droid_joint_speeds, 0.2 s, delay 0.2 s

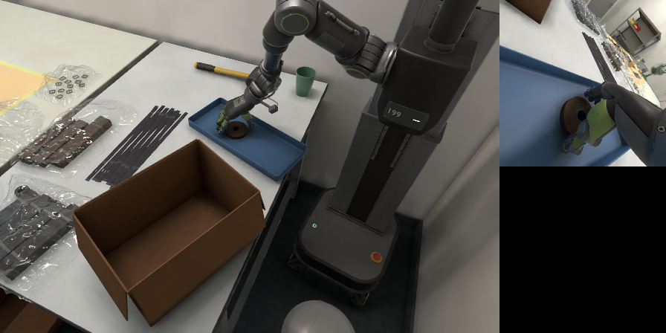R joints 138 31 -62 130 140 -43 -148, 197 -482 21, -7 -3 -100, 67 -74 -2, 83, tips 16 -6 111, 25 104 108, 6 106 112, -12 105 108, -30 97 91. Torso joints 719. Camera 905 -10 797, -57 -33 -75, -52 85 2

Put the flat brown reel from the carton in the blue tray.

[0.57, -0.31, -0.32, 0.21, -0.98, -0.02, 0.72, 0.00, 0.000, 0.000, 0.000, 0.000, 0.008, -0.003, 0.000, 0.000, 0.000, 0.000, 0.000, 0.000, -0.003, 0.005, -0.003, 0.000]
